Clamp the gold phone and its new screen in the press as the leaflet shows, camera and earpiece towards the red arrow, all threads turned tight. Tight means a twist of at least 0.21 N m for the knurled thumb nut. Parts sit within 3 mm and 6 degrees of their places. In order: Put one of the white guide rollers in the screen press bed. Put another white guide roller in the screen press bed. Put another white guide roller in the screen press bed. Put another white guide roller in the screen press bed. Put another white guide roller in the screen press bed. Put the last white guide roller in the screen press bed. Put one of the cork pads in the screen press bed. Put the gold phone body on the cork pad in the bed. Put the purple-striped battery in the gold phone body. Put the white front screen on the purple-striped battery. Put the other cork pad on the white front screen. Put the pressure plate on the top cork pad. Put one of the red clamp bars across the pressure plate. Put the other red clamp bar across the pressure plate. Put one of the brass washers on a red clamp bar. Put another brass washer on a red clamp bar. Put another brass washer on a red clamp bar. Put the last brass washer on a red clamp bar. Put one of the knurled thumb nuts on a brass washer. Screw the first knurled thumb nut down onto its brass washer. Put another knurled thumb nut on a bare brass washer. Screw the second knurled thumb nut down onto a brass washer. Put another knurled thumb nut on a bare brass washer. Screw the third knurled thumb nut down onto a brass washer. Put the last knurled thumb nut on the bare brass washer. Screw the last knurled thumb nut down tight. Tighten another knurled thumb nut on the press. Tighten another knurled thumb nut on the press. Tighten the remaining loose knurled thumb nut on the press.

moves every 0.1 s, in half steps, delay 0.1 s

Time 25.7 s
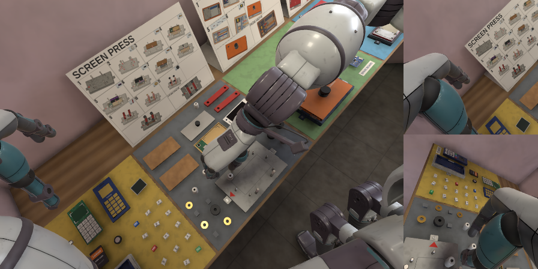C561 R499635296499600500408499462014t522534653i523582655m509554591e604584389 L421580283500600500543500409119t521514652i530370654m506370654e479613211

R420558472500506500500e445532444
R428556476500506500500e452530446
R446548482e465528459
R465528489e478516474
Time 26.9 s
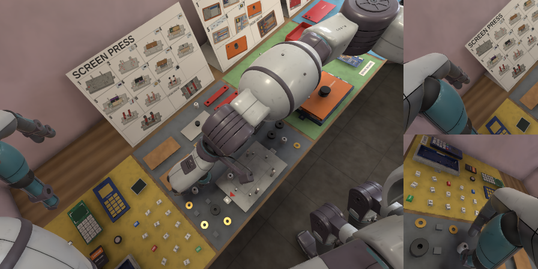C561 R477650289500600500406500466014t522534653i523582655m509555593e589592373 L421580283500600500543500409119t521514652i530370654m506370654e479613211

R500530498500500500500e502556498
R500518500
hold
hold
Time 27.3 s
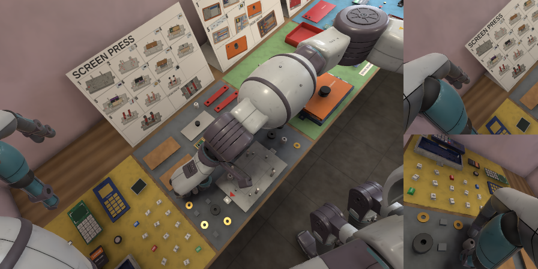C561 R477656289500600500406500467014t522534653i523582655m509555593e589600373 L421580283500600500543500409119t521514652i530370654m506370654e479613211

Rt500503500i500499500
Rt500506500i500495500
Rt500506500i501492500
hold
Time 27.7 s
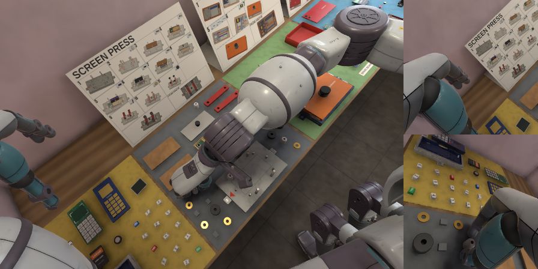C561 R477656289500600501406500467011t522537653i523581655m509555593e589600373 L421580283500600500543500409119t521514652i530370654m506370654e479613211

Rt500504500
Rt500501500i499500500
Rt500504499i500497499m500500498
Rt500507498i501493498m500499496
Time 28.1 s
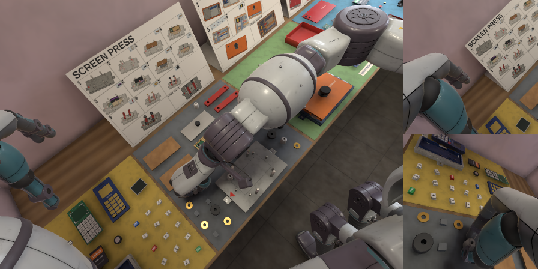C561 R477656289500600501406500467005t522540654i524576655m509555593e589600373 L421580283500600500543500409119t521514652i530370654m506370654e479613211

Rt500508497i501491497
Rt501509498i502491498m500500496
Rt501508498m500500496
Rm500500496
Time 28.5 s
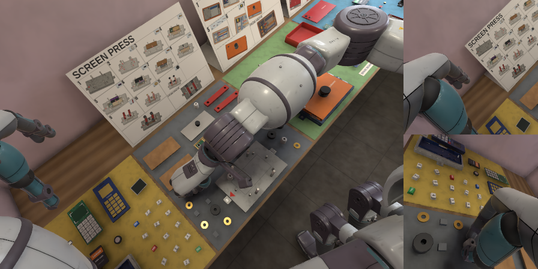C561 R477656289500600501406500467003t521541653i524574654m509554589e589600373 L421580283500600500543500409119t521514652i530370654m506370654e479613211

Rm500500496
R500494500
R502478500m500500496
R510464499
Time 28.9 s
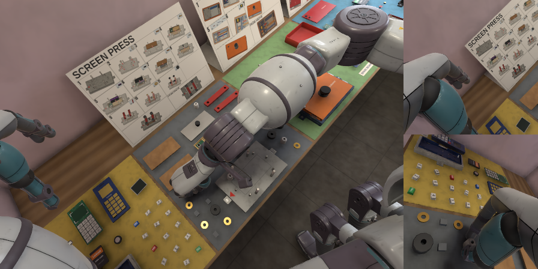C561 R477655289500600501406500467003t521541653i525574655m509554584e589599373 L421580283500600500543500409119t521514652i530370654m506370654e479613211

R532462499500502500500t502508498m500500496
R560468499
R588472499m500501498e540480549
R604476500e549480556
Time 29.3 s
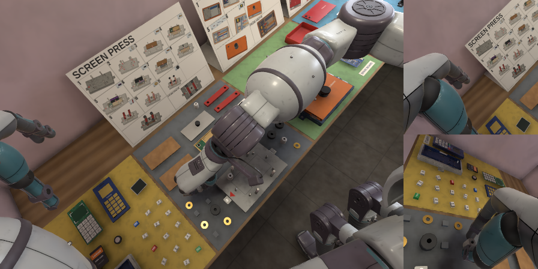C561 R486648289499600501405500467003t522541653i525574655m509555579e595595380 L421580283500600500543500409119t521514652i530370654m506370654e479614211

R604484498e548486552
R588496497e539494539
R558510497498502496500e524502522
R530518500
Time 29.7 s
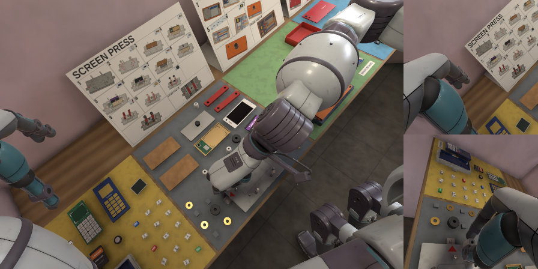C561 R504645289498600501405499468003t522541653i525574655m509555579e602594387 L421580284500600500542501409119t521514652i530370654m506370654e479613211

R512514501
hold
hold
hold
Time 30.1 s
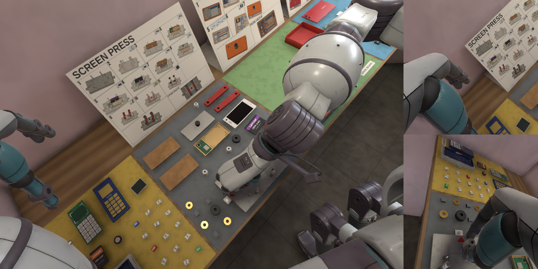C561 R508648289500600500405500469003t522541653i525574655m509555579e604595389 L421580283500600500543500409119t521514652i530370654m506370654e479613211

R500500498500500502500
R502502498500500506500
R502506498500498506500
R502510498500500506500
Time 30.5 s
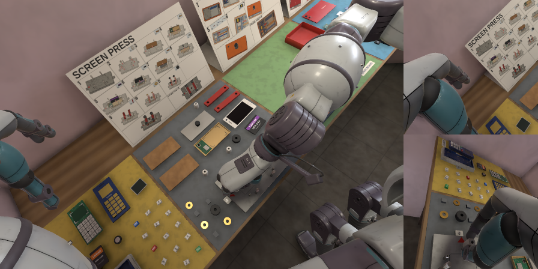C561 R509648288497600500405498468003t522541653i525574655m509555579e604595389 L421580283500600500543500409119t521514652i530370654m506370654e479613211

R500512500
R500514500
R500514500
R500512500
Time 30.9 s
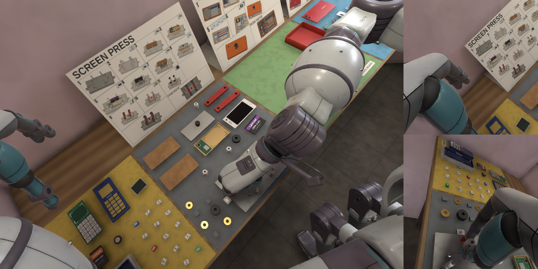C561 R509651288496600500405496468003t522541653i525574655m509555579e605598390 L421580283500600500543500409119t521514652i530370654m506370654e479613211

R500510500
R500508500
Rt503508498
R500502500
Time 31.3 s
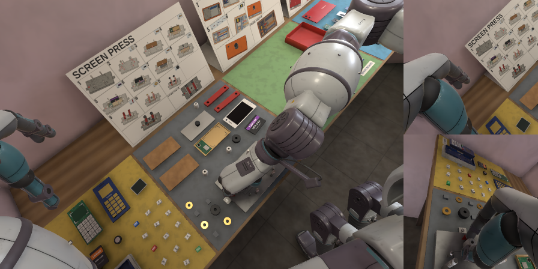C561 R509652288496600500405496468003t522541653i525574655m509555579e605599390 L421580283500600500543500409119t521514652i530370654m506370654e479613211

hold
hold
Rt501504499i500496499
Rt499500500i500499500
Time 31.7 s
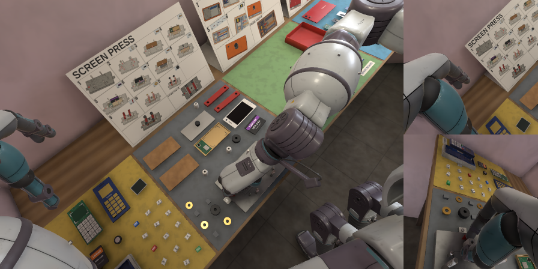C561 R509652288496600500405496468003t523541653i525574655m509555579e605599390 L421580283500600500543500409119t521514652i530370654m506370654e479613211

Rt500499500i500501500
hold
Rt500499500i500501500
Ri500501500
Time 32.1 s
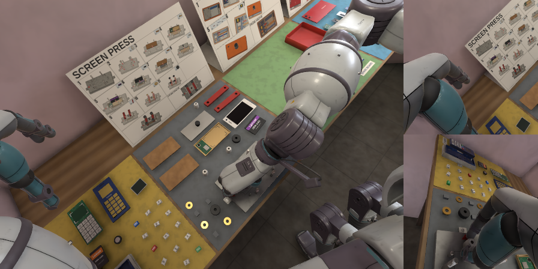C561 R509652288496600500405496468006t522540653i525576655m509555579e605599390 L421580283500600500543500409119t521514652i530370654m506370654e479613211

Rt501497500i500503500
hold
Rt500498500m500499505
Ri499501500m500500507
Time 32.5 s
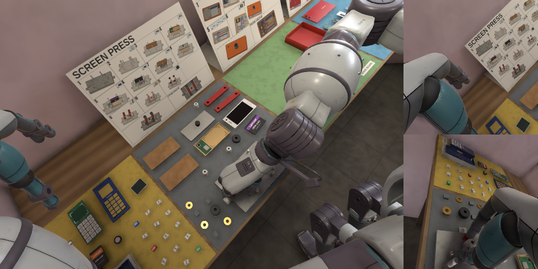C561 R509652288496600500405496468010t523537653i524579655m509555579e605599390 L421580283500600500543500409119t521514652i530370654m506370654e479613211

R500490500t499498500i499503500m500500507
R502474500t499497500i499503500m500500508
R494458502m500500503e498470500
R483450511500498498500m500500503
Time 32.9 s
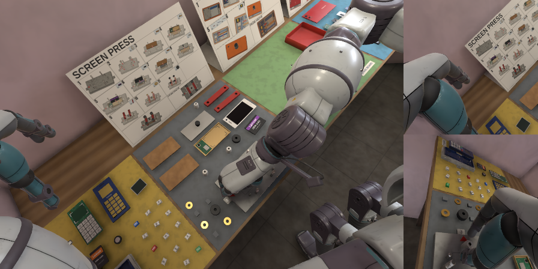C561 R509649288496600500405496468013t522535653i523582655m509554589e605598390 L421580283500600500543500409119t521514652i530370654m506370654e479613211

R462462523500498496500m500500503
R437486541500498496500
R422510550500498496500
R420524553500498496500m500500501e483512483
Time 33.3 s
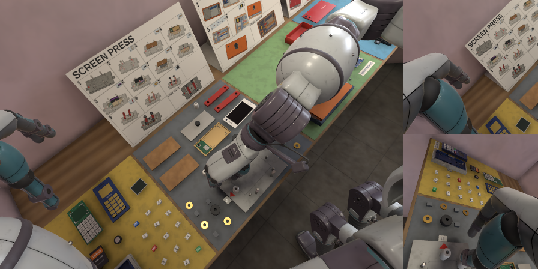C561 R497644296499600500406499467014t522534653i523582655m509554592e602594388 L421580283500600500543500409119t521514652i530370654m506370654e479613211

R433528543e485512485
R450522532500500500500
R471514518
R487506509
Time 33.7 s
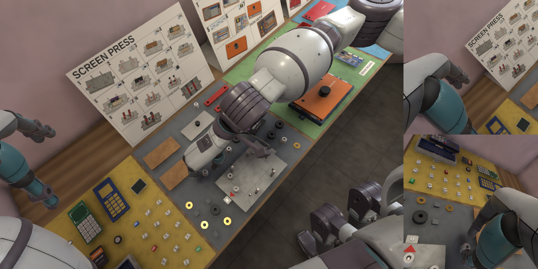C561 R486648303501600500406500466014t522534653i523582655m509554592e599596385 L421580283500600500543500409119t521514652i530370654m506370654e479613211

hold
hold
hold
R500516500502500500500
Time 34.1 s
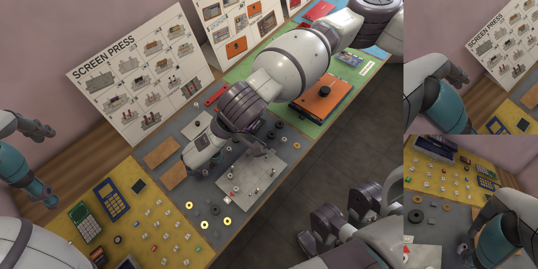C561 R486648303500600500406500466014t522534653i523582655m509554592e599597385 L421580283500600500543500409119t521514652i530370654m506370654e479613211

R498532500
R498538500
R500532500
R502520500
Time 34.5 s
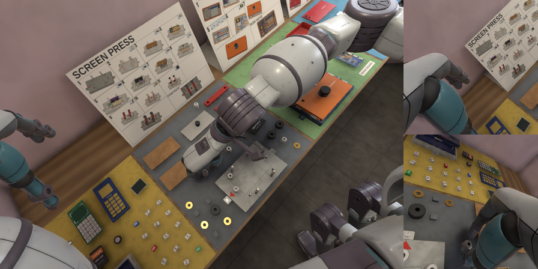C561 R485654303500600501406500466014t522534653i523582655m509554592e599599384 L421580283500600500543500409119t521514652i530370654m506370654e479614211

R502508500
R500500500
Rt500502500i500497500
Rt500505500i500494500
Ri501494500
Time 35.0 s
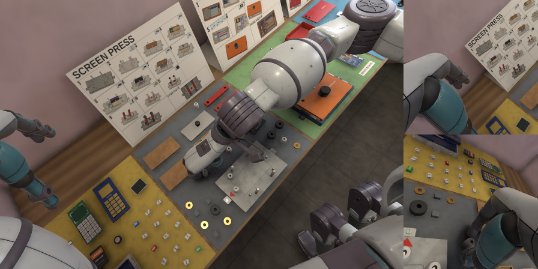C561 R486656303500600501406500466012t522535653i523581655m509554592e599601385 L421580283500600500543500409119t521514652i530370654m506370654e479613211

Rt500505500i501493500
Rt500504500
Rt500501500i500498500
Rt500503499i500496498
